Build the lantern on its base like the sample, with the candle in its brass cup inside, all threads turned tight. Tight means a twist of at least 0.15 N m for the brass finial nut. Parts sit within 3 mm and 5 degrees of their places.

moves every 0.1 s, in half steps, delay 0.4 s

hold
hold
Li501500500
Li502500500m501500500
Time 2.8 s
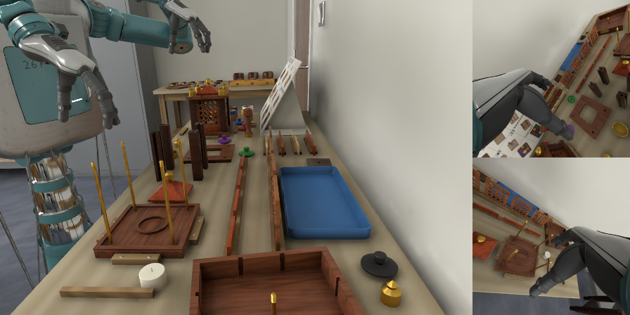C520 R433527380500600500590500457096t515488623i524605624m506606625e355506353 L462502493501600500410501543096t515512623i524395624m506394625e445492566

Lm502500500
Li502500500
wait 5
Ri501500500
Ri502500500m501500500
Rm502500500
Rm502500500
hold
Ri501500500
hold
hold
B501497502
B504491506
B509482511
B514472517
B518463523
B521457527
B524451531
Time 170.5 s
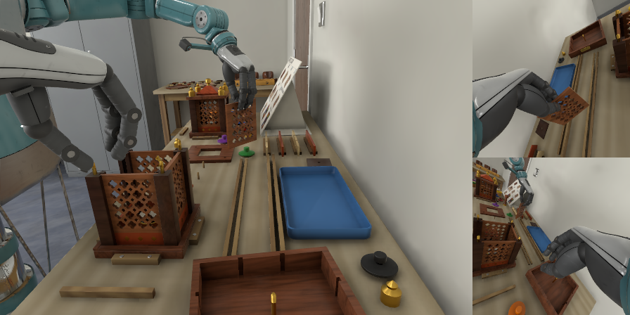C520 R463524325505593535578474557016t515531625i524563625m506563626e385487250 L498533436504600496439505579001t515462624i523445625m508446626e428467500

R501498499 L441460440499572501500e532496466
L438464440499572501500e537496458
L440464441500570500500e537494455
L440462441500570500500e539490448
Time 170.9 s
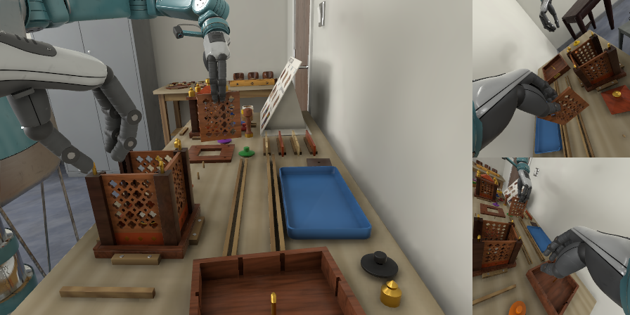C520 R463524325505593535578474557016t515531625i524563625m506563626e385487250 L486525424502600494486506599001t515462625i523445625m508446626e431468498

L441464443499570501500e542486437
L443466441499570501500
L443472441500570500500
L440482441501570501500
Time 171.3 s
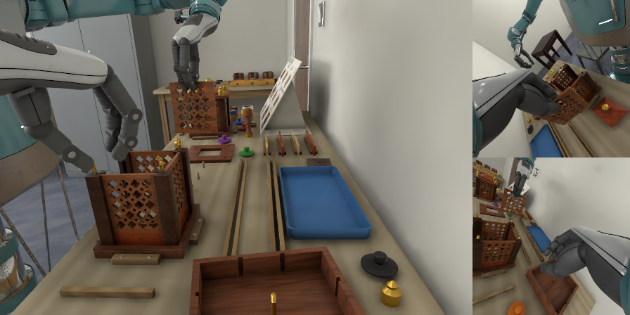C520 R463525325505593535578474557016t515531625i524563625m506563626e385487250 L473518411499600494536506593001t515462625i523445625m508446626e438467490

L441486443501570501500e534494414
L440490441499570501500e528492411
L440492441499570501500e522492406
L443494441500568500500e517494400
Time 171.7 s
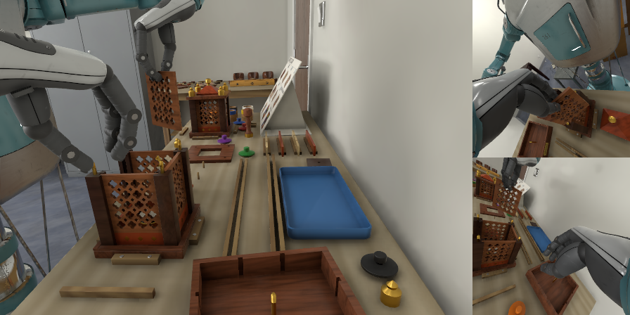C520 R463525325505593535578474557016t515531625i524563625m506563626e385486250 L460511399496600495577506564001t515462625i523445625m508446626e446465476

L447502446500564500500e511500403
L458520460500548500500
L473538476500530500500
L490546490
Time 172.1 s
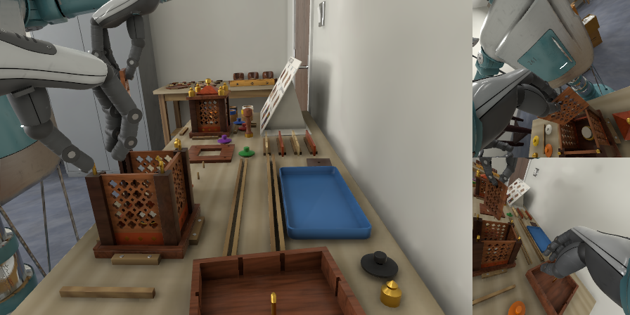C520 R463524325505593535578474557016t515531625i524563625m506563626e385487250 L448509387493600498598507518001t515462625i523445625m508446626e452463458

L497542497500504500500
L500530500
L500514500
L500504500t499487495i500505498m498507497
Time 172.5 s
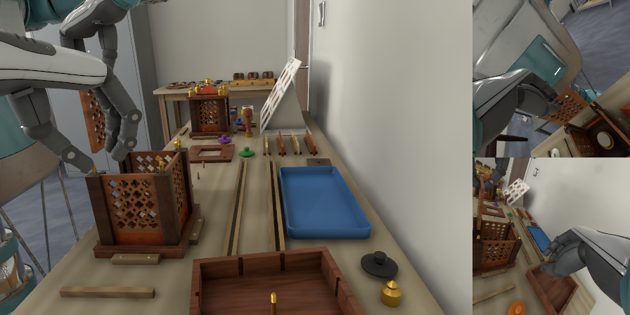C520 R463524325505593535578474557016t515531625i524563625m506563626e385487250 L440514380493600500599507487001t515462625i523445625m508446626e454465442

hold
hold
L500502500500498500500
L501506499500496497500
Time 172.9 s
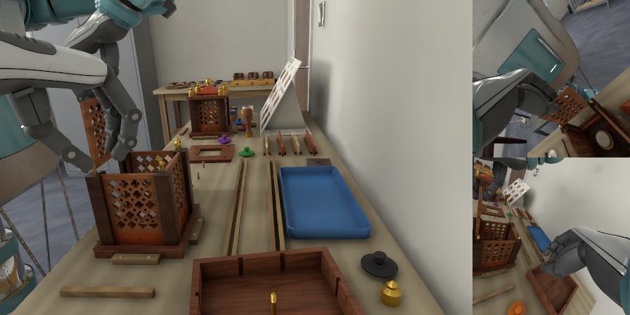C520 R463524325505593535578474557016t515531625i524563625m506563626e385487250 L440519380493600500599507486001t515462624i523445625m508446626e454469441

L501508499
L500510500501498499500
L500510500
L500510500e500498497
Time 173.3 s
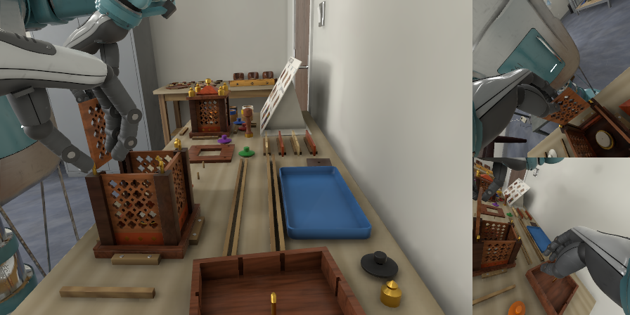C520 R463524325505593535578474557016t515531625i524563625m506563626e385487250 L440520380493600500599507487001t514462624i525445625m506446626e454469441

L500508500
hold
hold
hold
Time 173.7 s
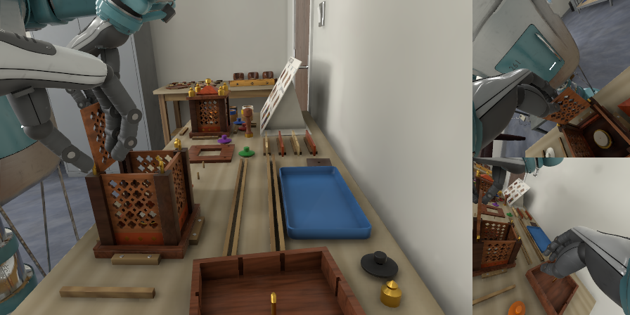C520 R463524325505593535578474557016t515531625i524563625m506563626e385487250 L440522380494600501599506489001t514462624i525446625m506445626e454470441

L501496501
L501492501
L500490500t502487496
hold
hold
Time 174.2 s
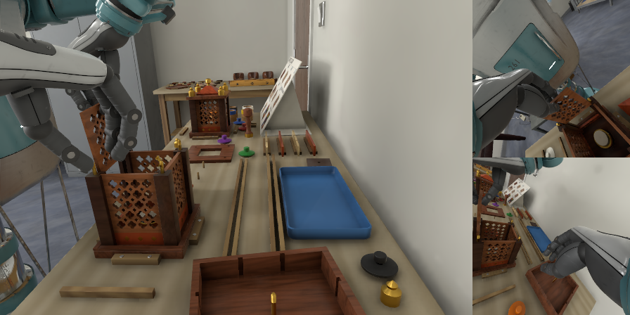C520 R463525325505593535578474557016t515531625i524563625m506563626e385487250 L440522379494600500599506489001t513461624i525446625m506445626e454470441

hold
L500494503496496501500
L501490504491494503500
L501492504491494503500
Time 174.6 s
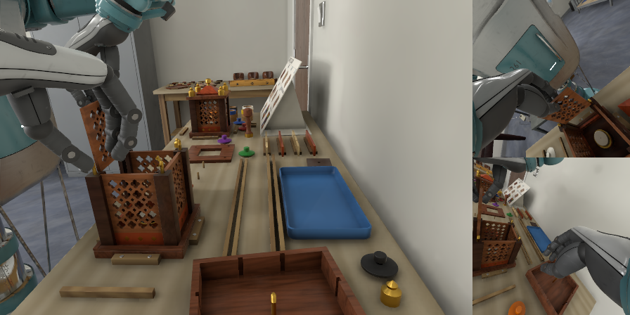C520 R463524325505593535578474557016t515531625i524563625m506563626e385487250 L440521380494600501599506489001t514461624i525445625m506445626e454469441

L500498503494496503500
hold
hold
hold
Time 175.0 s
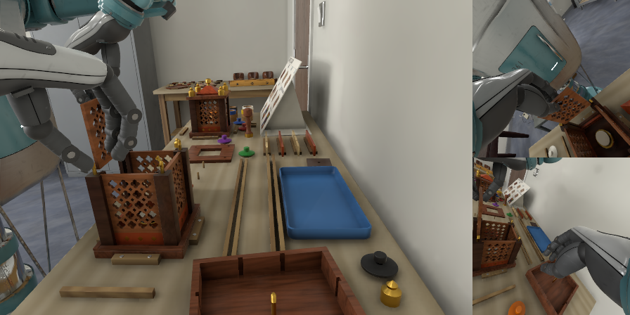C520 R463524325505593535578474557016t515531625i524563625m506563626e385487250 L441519380493600497599506491001t514461624i525445625m506445626e454469443

L500502500
L501506499499502499500
L500510497
hold
L499504501
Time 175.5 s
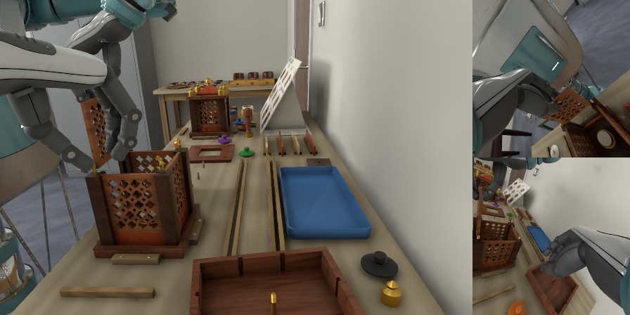C520 R463524325505593535578474557016t515531625i524563625m506563626e385487250 L440519380492600495599507493001t514461624i525445625m506445626e454470445

hold
L501500501
L503500500
hold
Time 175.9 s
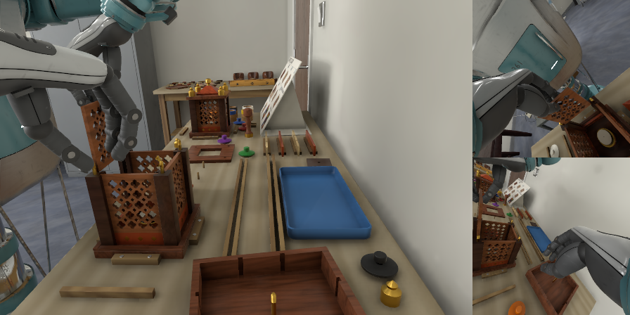C520 R463524325505593535578474557016t515531625i524563625m506563626e385487250 L440521380493600494599507492001t514461624i525445625m506445626e454470445

L499502499
Lt503487495i498506498
L497500500
L499500501
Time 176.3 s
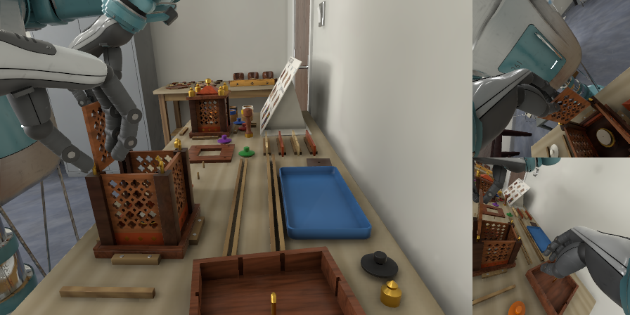C520 R463524325505593535578474557016t515531625i524563625m506563626e385487250 L441521380493600494599507492001t514461624i525445625m506445626e454471445

hold
L501502501
L503502500
L503502500
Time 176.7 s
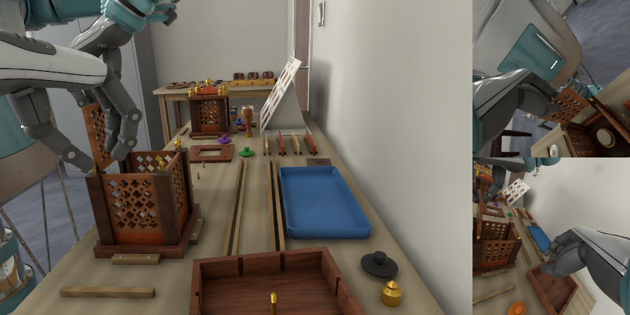C520 R463524325505593535578474557016t515531625i524563625m506563626e385487250 L440521380493600494599507492001t515461624i524445625m506445626e454471445

L500504500
L499508499
hold
hold
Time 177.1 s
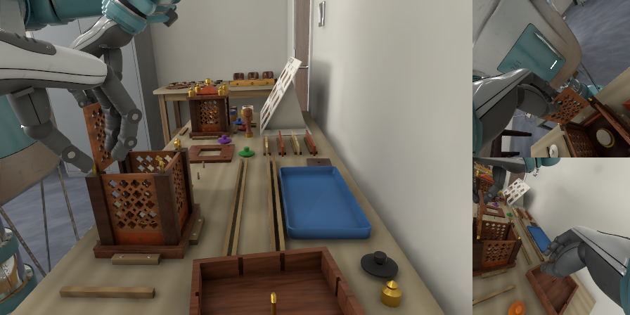C520 R463524325505593535578474557016t515531625i524563625m506563626e385487250 L441521380493600494599507492001t515461624i524445625m506446626e454471445

L501500499t501488496i498507497m500508496
hold
hold
hold
hold
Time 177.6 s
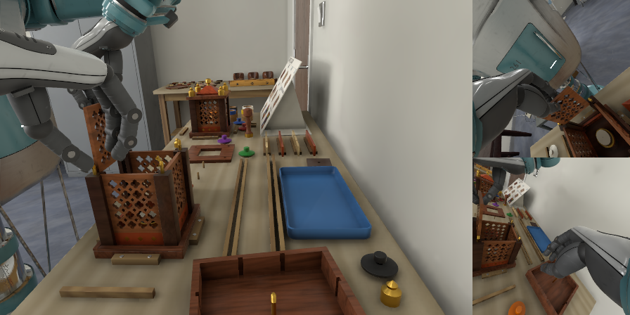C520 R463524325505593535578474557016t515531625i524563625m506563626e385487250 L441522380493600494599507492001t516461624i524445625m506445626e454471445

hold
L499494499
L499488499
L500488500
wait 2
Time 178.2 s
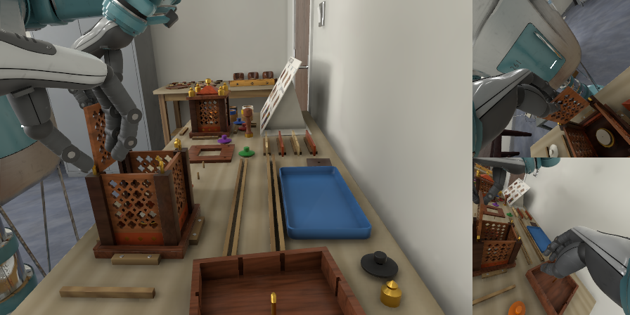C520 R463524325505593535578474557016t515531625i524563625m506563626e385487250 L441522380493600494599507492001t516461624i524445625m507446626e454471445

hold
Lt500488496i499506498
L499502499503502497500
L499502499503504497500
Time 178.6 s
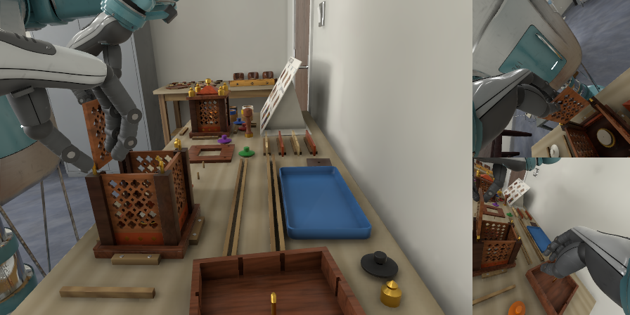C520 R463524325505593535578474557016t515531625i524563625m506563626e385487250 L441520380493600494599507492001t516461624i524445625m507446626e454470445

L497502500
hold
hold
L503502500
L504502499
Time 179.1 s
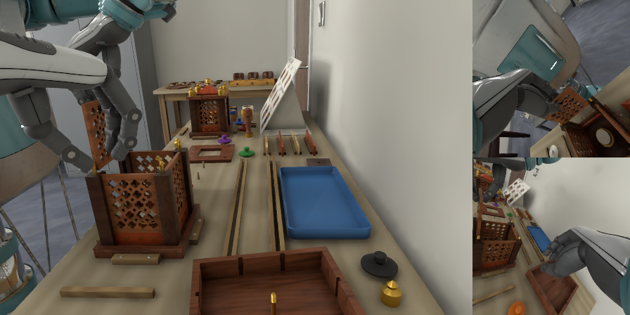C520 R463524325505593535578474557016t515531625i524563625m506563626e385487250 L440520380494600496599505490001t515462624i524445625m507446626e454470444

hold
L499500499
L497500500
L496500501
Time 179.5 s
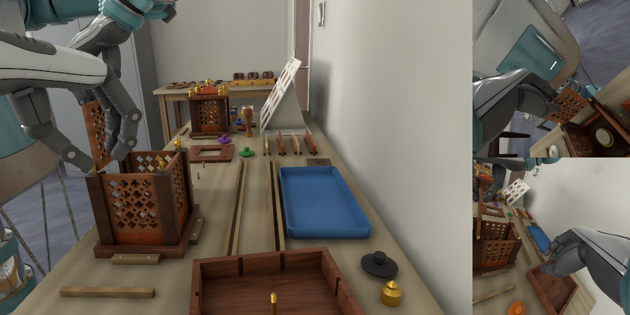C520 R463524325505593535578474557016t515531625i524563625m506563626e385487250 L441521380494600496599505490001t515462624i524445625m507446626e454470444

hold
L501502501
L503502500
L504502499
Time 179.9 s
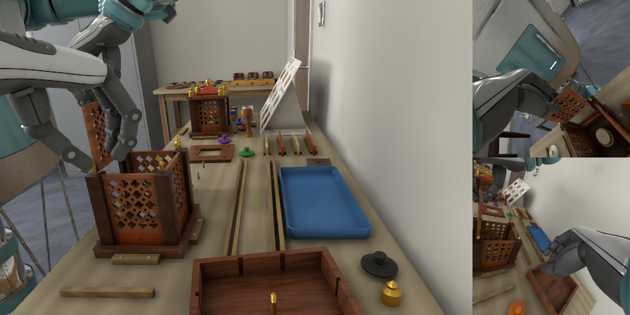C520 R463524325505593535578474557016t515531625i524563625m506563626e385487250 L440521380494600496599505490001t515462624i524445625m507446626e454471444

L501502499
L500506500
L497506500
hold
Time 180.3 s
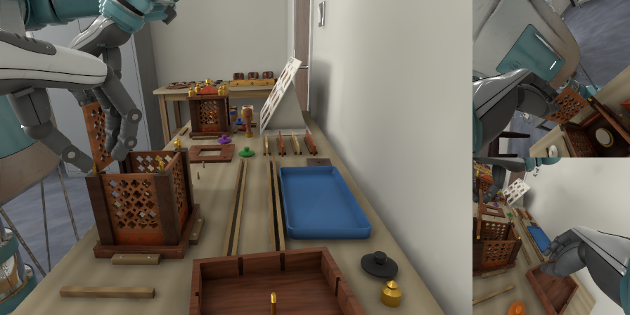C520 R463524325505593535578474557016t515531625i524563625m506563626e385487250 L441521380494600496599506490001t515462624i524445625m507446626e454471444

hold
L500500500
hold
L500504500
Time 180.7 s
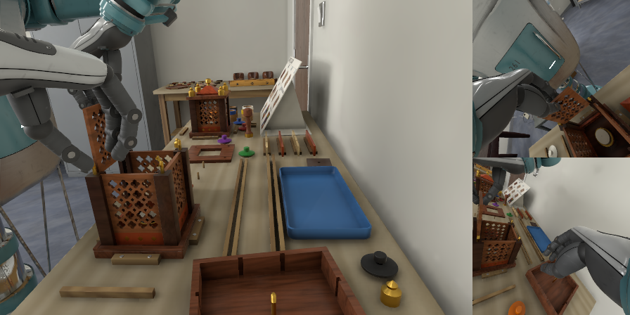C520 R463524325505593535578474557016t515531625i524563625m506563626e385487250 L440522380494600496599506490001t515462624i524445625m507446626e454471444

L500520500501500499500
L500538500
L500556500501500499500e500524497
L501568499t499488496e499530496
L501574499e499534493
L500574500
